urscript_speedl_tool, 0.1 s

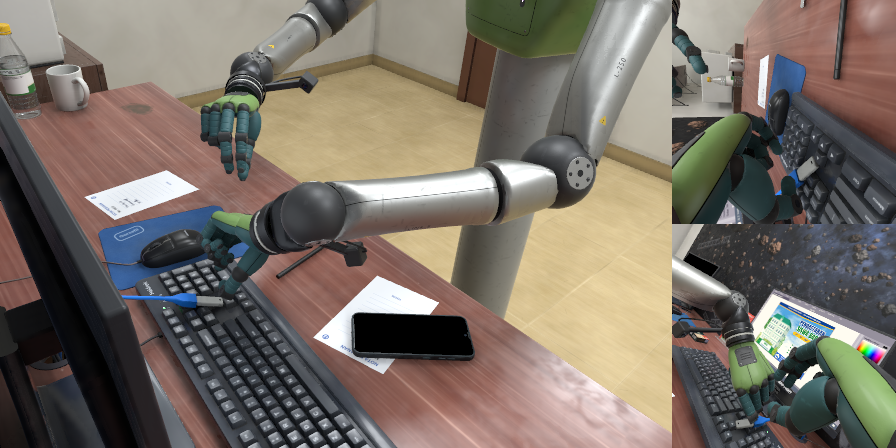R -127 383 703, 1 72 -70, -12 -69 -71, 25, tips 15 27 124, 24 67 125, 6 66 125, -10 40 66, -21 39 59. L -150 498 583, -60 78 -18, 29 0 -96, 16, tips 17 -25 107, 17 -69 108, 6 -43 74, -10 -41 66, -21 -39 59. Camera 558, 2 56 83, 100 -4 0

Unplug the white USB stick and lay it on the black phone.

speedl(in_tool([0.000, 0.000, 0.000, 0.00, 0.00, 0.00]), a=5) # right
rq_move(190) # right
set_thumb([0.000, 0.000, 0.000]) # right
set_index([0.000, 0.000, 0.000]) # right
set_middle([0.000, 0.000, 0.000]) # right
set_ring([0.000, 0.000, 0.000]) # right
set_little([0.000, 0.000, 0.000]) # right
speedl(in_tool([0.000, 0.000, 0.000, 0.00, 0.00, 0.00]), a=5) # left
rq_move(212) # left
set_thumb([0.000, 0.000, 0.000]) # left
set_index([0.000, 0.000, 0.000]) # left
set_middle([0.000, 0.000, 0.000]) # left
set_ring([0.000, 0.000, 0.000]) # left
set_little([0.000, 0.000, 0.000]) # left
